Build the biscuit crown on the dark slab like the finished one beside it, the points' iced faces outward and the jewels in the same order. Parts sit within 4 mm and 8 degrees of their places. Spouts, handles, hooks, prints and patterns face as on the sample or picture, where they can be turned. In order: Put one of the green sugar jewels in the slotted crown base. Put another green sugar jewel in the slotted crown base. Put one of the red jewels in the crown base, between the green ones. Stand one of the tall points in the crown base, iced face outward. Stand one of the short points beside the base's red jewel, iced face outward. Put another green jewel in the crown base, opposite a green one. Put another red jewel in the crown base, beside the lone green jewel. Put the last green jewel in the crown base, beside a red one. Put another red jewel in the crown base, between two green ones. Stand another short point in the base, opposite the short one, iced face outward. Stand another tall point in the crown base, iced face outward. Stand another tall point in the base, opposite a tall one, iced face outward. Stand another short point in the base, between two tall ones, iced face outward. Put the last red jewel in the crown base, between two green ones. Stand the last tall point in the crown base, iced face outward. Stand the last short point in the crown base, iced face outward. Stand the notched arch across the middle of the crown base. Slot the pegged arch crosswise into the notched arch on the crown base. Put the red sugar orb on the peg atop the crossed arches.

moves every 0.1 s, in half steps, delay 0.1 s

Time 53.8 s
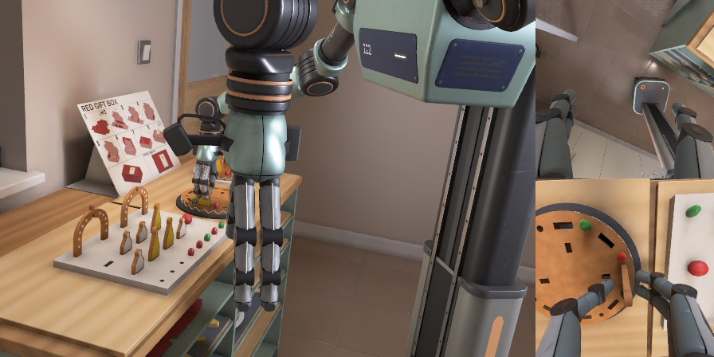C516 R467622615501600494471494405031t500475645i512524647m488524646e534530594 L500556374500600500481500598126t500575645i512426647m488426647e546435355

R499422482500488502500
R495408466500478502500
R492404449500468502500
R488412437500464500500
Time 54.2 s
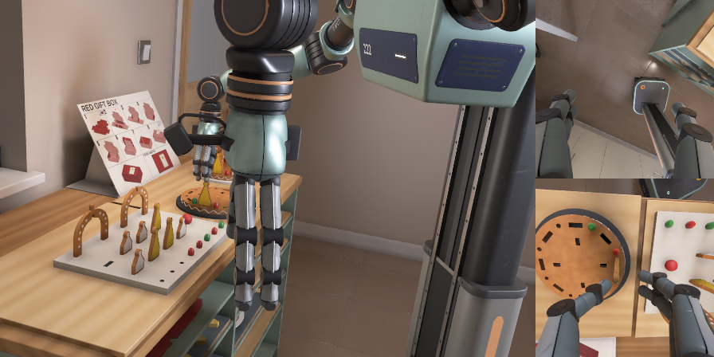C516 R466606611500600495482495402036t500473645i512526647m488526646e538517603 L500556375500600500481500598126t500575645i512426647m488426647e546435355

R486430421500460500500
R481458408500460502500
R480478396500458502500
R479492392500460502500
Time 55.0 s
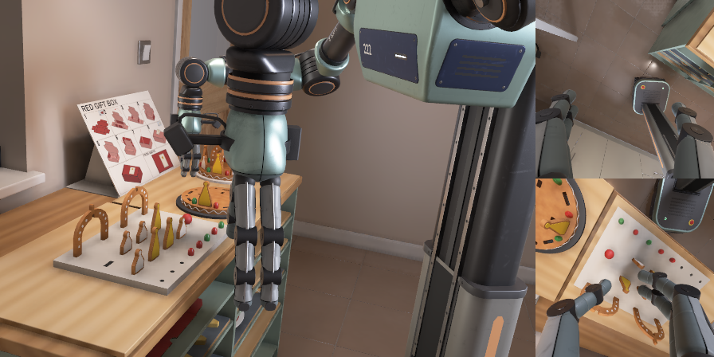C516 R457594571501600496539496408036t500473645i512526647m488526646e535529594 L500556374500600500481500598126t500575645i512426647m488426647e546435355

R476500386502460502500
R476500386502460502500
R476500386500460502500
R476502386500460502500
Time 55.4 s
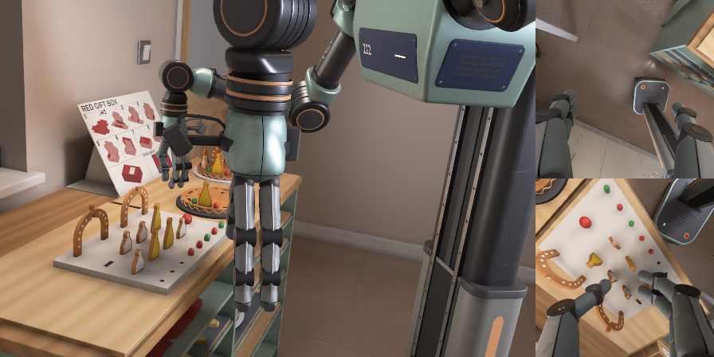C516 R451594547501600498564498423036t500473645i512526647m488526646e528548571 L500556374500600500481500598126t500575645i512426647m488426647e546435355

R479508392502460502500
R480520396502458502500
R481540408502458502500
R484564424502460502500
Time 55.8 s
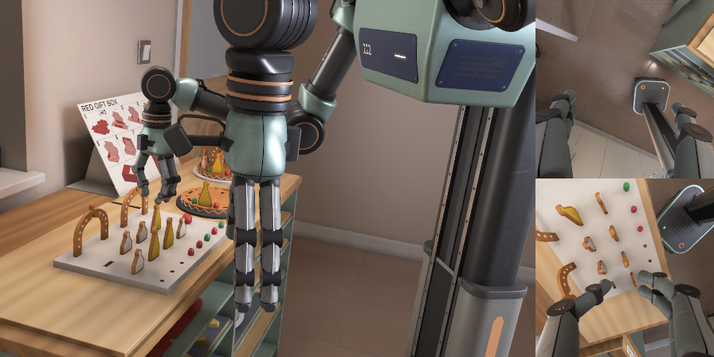C516 R447597525500600499583499444036t500473645i512526647m488526646e523556544 L500556374500600500481500598126t500575645i512426647m488426647e546435355

R489576441502464502500
R491576453500468502500
R495562466500476500500
R499542482500484500500
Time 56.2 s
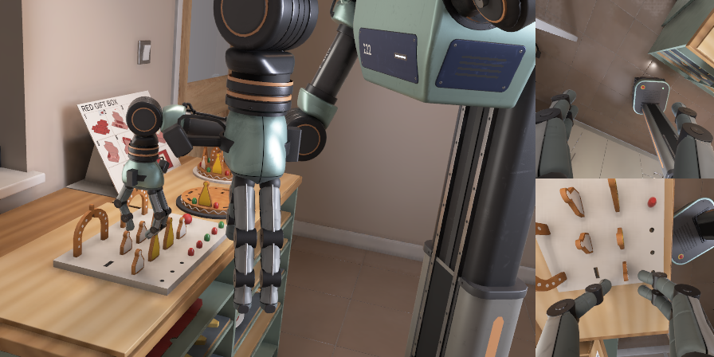C516 R444612513500600500594500466036t500473645i512526647m488526646e522556529 L500556374500600500481500598126t500575645i512426647m488426647e546435355

R499522494
hold
hold
R502498502
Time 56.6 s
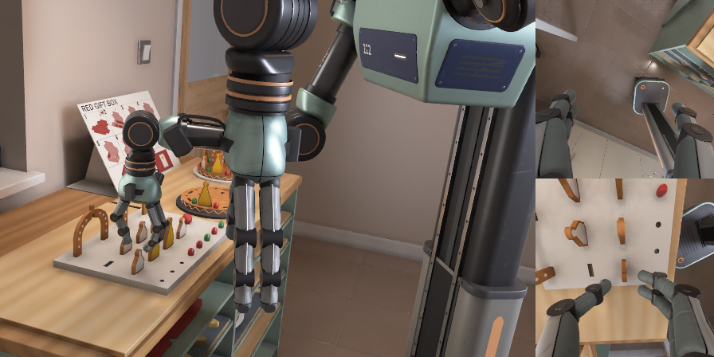C516 R443617511501600500596500471036t500473645i512526647m488526646e521556527 L500556374500600500481500598126t500575645i512426647m488426647e546435354

hold
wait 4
R501500504
hold
hold
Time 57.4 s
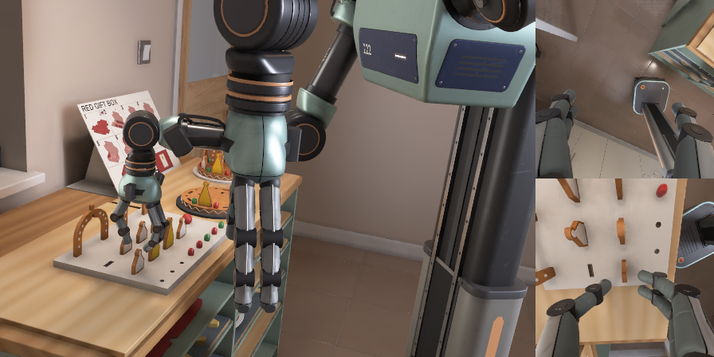C516 R443617512500600500596500471036t500473645i512526647m488526646e521556527 L500556374500600500481500598126t500575645i512426647m488426647e546435354

hold
R502508502t500505500i500495500m500495500
R502520502
R502536502i500495500
R502544502t500504500i500495500m500495500
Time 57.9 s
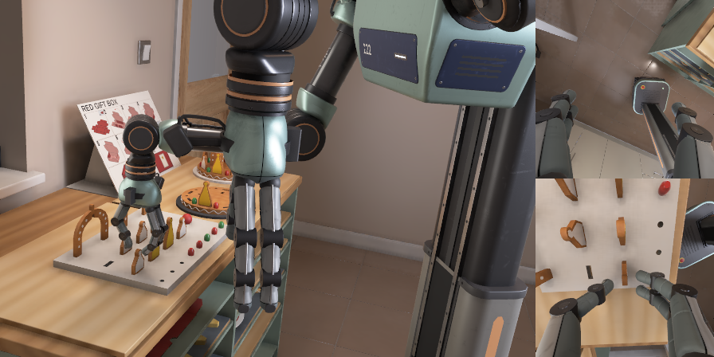C516 R443620512500600500596500471028t500477645i512522647m488522646e521556527 L500556374500600500481500598126t500575645i512426647m488426647e546435354

R502540502t500504500i500495500m500495500
R500528502t500504500i500495500
R502514502t500504500i500495500m500495500
R502506502t500504500i500495500m500495500
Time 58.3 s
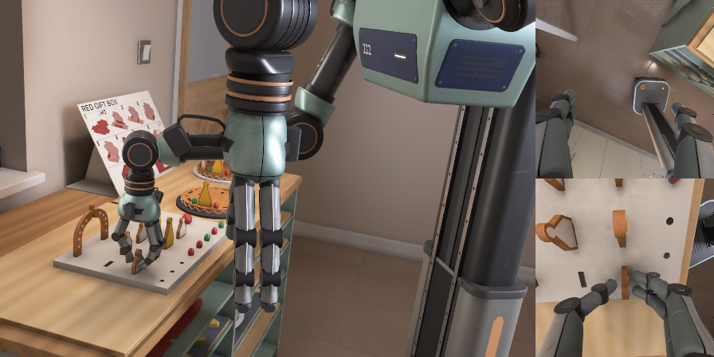C516 R443627512500600500596500471019t500481645i512517647m488517646e520555527 L500556374500600500481500598126t500575645i512426647m488426647e546435354

Rt500504500i500495500m500495500
R502498502t500504500i500495500m500495500
Rt500504500i500495500m500495500
Rt500504500i500495500m500495500
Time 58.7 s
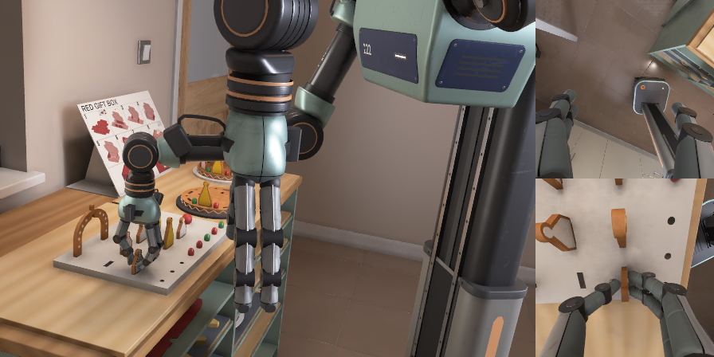C516 R443628512500600500596500471009t500486645i512512647m488512647e520555527 L500556374500600500481500598126t500575645i512426647m488426647e546435354

Rt500504500i500495500m500495500
Rt500501499i500498499m500499499
R502490502t500506498i500495498m500496498
R502480502t500510495i500492496m500493496
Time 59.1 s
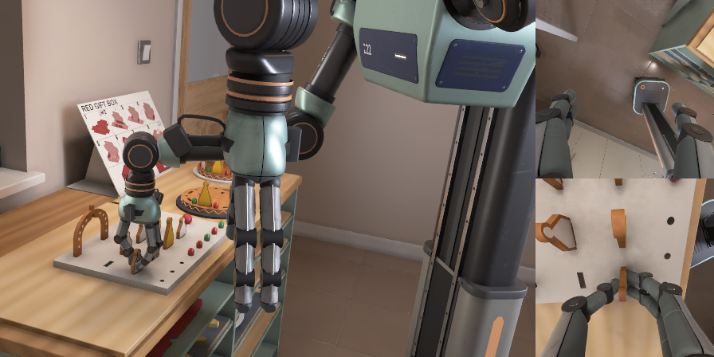C516 R443628512500600500596500471005t500487646i512509647m488510647e520555527 L500556374500600500481500598126t500575645i512426647m488426647e546435354

R500458502t500512495i500492496m500492496
R500436502i500491496m500491496
R503416506m500491497
R508408511500502500500
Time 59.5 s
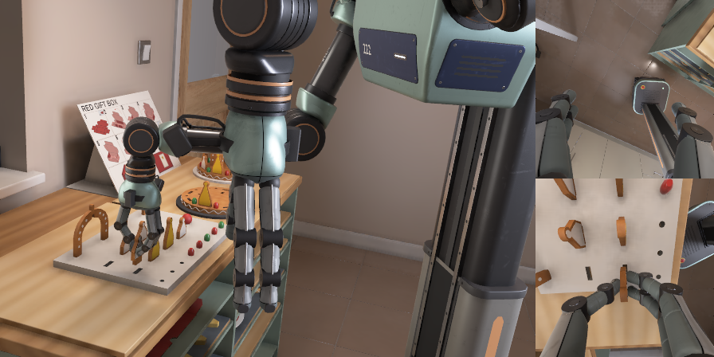C516 R443618512500600500596500471003t500489645i512509646m488509646e521556527 L500556374500600500481500598126t500575645i512426647m488426647e546435354

R519420531500508500500
R531438554500512500500
R543466580500516500500
R552486597500520500500
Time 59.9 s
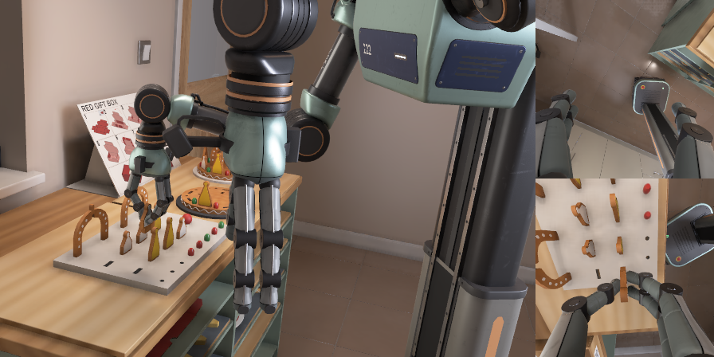C516 R448603519500600500594501465003t500488645i512509646m488509646e524557532 L500556374500600500481500598126t500575645i512426647m488426647e546435354

R555504603500522498500
R557512602500524498500
R557518604500524500500
R556520601500522500500
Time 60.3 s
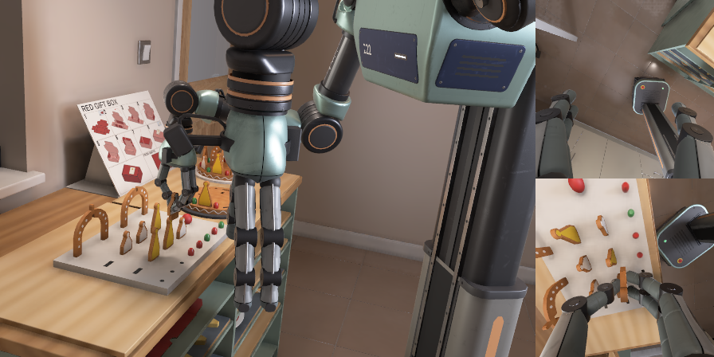C516 R459604540500600500587500450003t500488645i512509646m488509646e534556555 L500556374500600500481500598126t500575645i512426647m488426647e546435354

R556526601500522500500
R551532593498522500500
R545534580500520500500
R534532561500516500500
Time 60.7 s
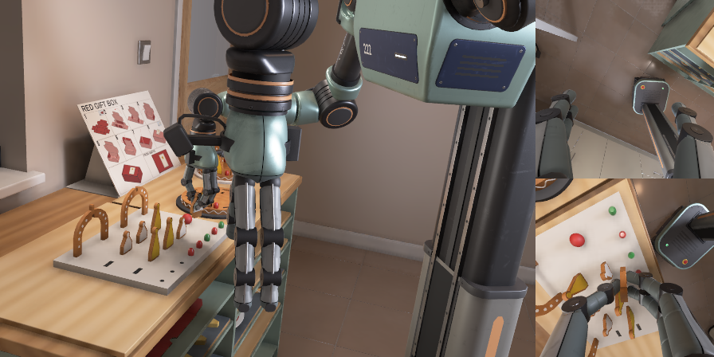C516 R469610560500600500578500438003t500488645i512509646m488509646e545545579 L500556374500600500481500598126t500575645i512426647m488426647e546435355

R522520535500510500500
R511508517
hold
R502500502
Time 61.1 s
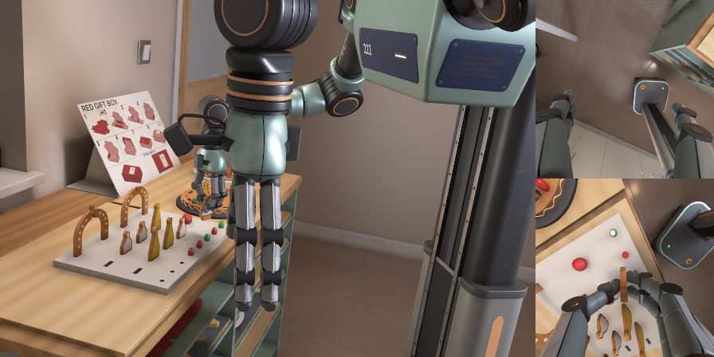C516 R473614566500600500574500433003t500488645i512509646m488509646e548539587 L500556374500600500481500598126t500575645i512426647m488426647e546435355

hold
hold
B501499499
B507494490
B519485475
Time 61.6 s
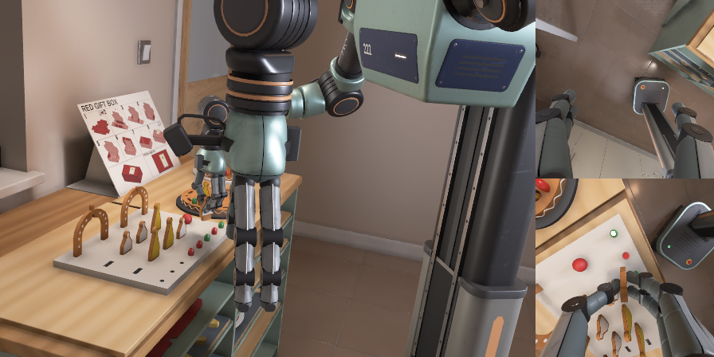C516 R473614567500600500574500433003t500488645i512509646m488509646e548539587 L500556374500600500481500598126t500575645i512426647m488426647e545435355

B532474459
B539467449
B541466446
B535471453
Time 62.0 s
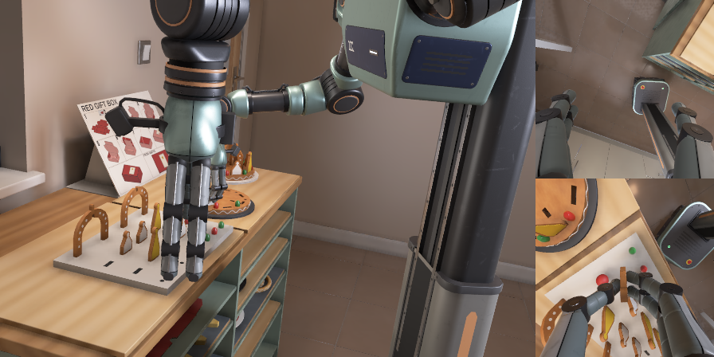C516 R471613583499600501567501426003t500488645i512509646m488509646e547540596 L479556389499600501491499600126t500575645i512426647m488426647e520435366

B525479466
B510491485
hold
hold
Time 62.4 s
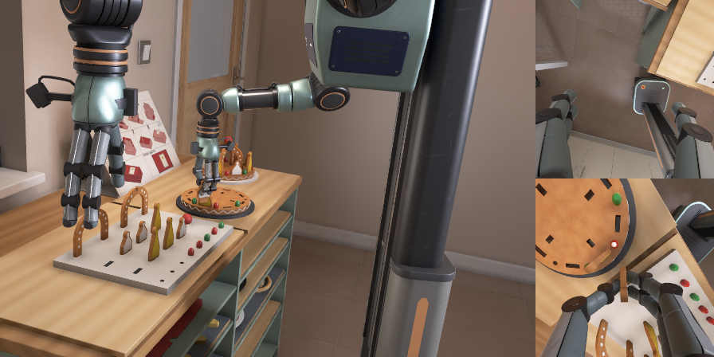C516 R467616603501600499559499419003t500488645i512509646m488509646e547539607 L454556410501600499501501600126t500575645i512426647m488426647e498436378

hold
hold
hold
hold
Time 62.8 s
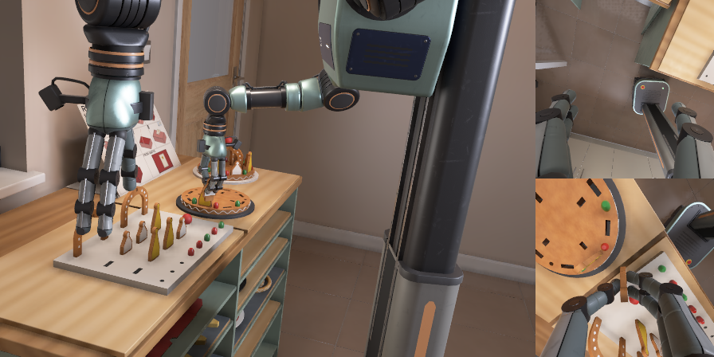C516 R470613599500600500559501420003t500488645i512509646m488509646e547540605 L458556405500600501501499600126t500575645i512426647m488426647e498435379

hold
hold
hold
hold
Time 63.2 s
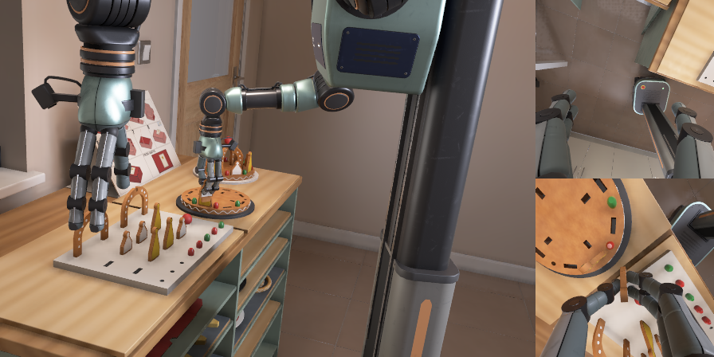C516 R469614601500600500559500419003t500488645i512509646m488509646e547539606 L457556408500600500501500600126t500575645i512426647m488426647e498435379

R507492508500502500500
R515486522499504498500
R535484542497510499500
R550490554496514500500
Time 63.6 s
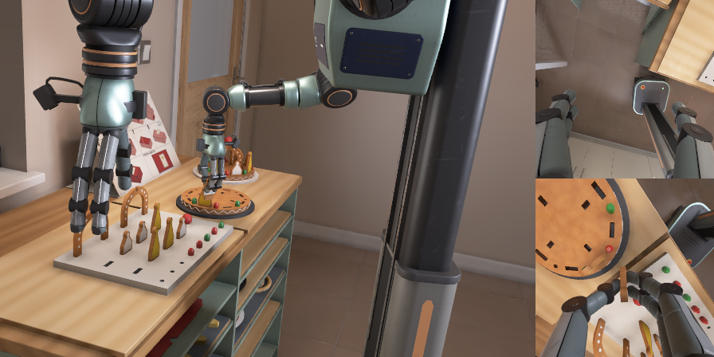C516 R471613602500600500558500419003t500488645i512509646m488509646e548536609 L457556407500600500501500600126t500575645i512426647m488426647e498435379

R558510557496516500500
R552532553497516499500
R537542537497512499500
R520536520499508498500
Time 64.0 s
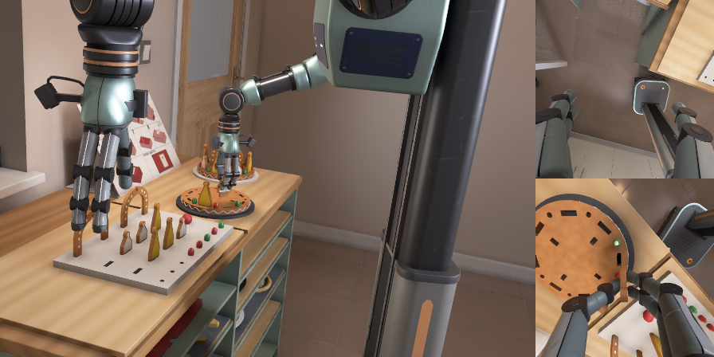C516 R481615614501600498549497413003t500488645i512509646m488509646e552522620 L457556407500600500501500600126t500575645i512426647m488426647e498435379

R509522507499504498500
R503510501
hold
hold
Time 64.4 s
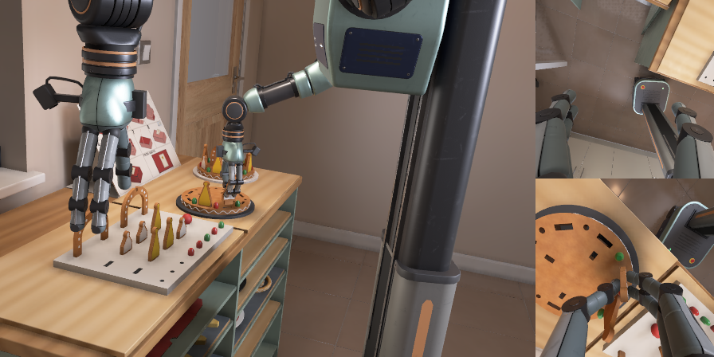C516 R483621616502600496546496411003t500488645i512509646m488509646e553525617 L457556407500600500501500600126t500575645i512426647m488426647e498435379

hold
hold
hold
R503500501501498502500
R503504501501496504500
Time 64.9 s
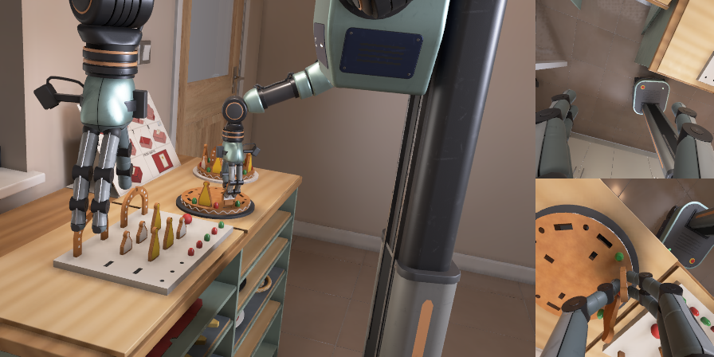C516 R483621616502600497546496411003t500488645i512509646m488509646e553525617 L457556407500600500501500600126t500575645i512426647m488426647e498435379

R503506501501496504500
R502508499
R502508499501500502500
R502508499
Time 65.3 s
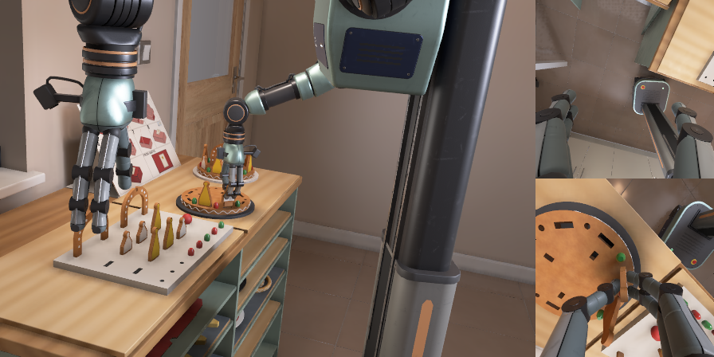C516 R483622617500600497548498412003t500488645i512509646m488509646e553526616 L457556407500600500501500600126t500575645i512426647m488426647e498435379

R500508500
R500508500
R502508499
R504508499
